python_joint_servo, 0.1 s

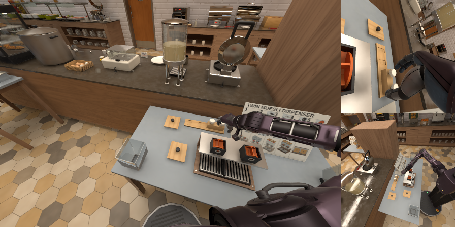R joints 8 94 -36 116 41 -30 33, 424 -398 216, 13 -24 -96, 95 30 5, 48, tips 12 9 105, 20 69 105, 5 70 105, -9 34 55, -18 33 50. Torso joints 730. Base. Head -14 46. Camera 128 -24 713, 68 -17 -72, -25 -97 0
arm.servo_j([0.133, 1.636, -0.622, 2.017, 0.724, -0.521, 0.571])
arm.gripper.move(0.048)
arm.move_thumb(0.012, 0.009, 0.105)
arm.move_index(0.020, 0.069, 0.105)
arm.move_middle(0.005, 0.070, 0.105)
arm.move_ring(-0.009, 0.034, 0.055)
arm.move_little(-0.018, 0.033, 0.050)
torso.move(0.730)
base.move(0.000, 0.000, 0.000)
head.move(-0.251, 0.799)

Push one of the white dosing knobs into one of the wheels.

arm.servo_j([0.192, 1.457, -0.564, 1.904, 0.690, -0.735, 0.570])
arm.move_thumb(0.013, 0.009, 0.104)
head.move(-0.248, 0.798)
